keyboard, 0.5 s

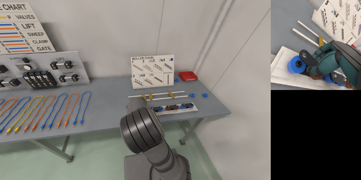R 39 620 459, 0 100 0, 21 0 98, 24, tips 13 20 104, 18 56 105, 3 57 105. Base. Head -8 43. Camera 669, 0 68 73, 100 0 0

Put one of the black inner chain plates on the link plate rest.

> r10 x15
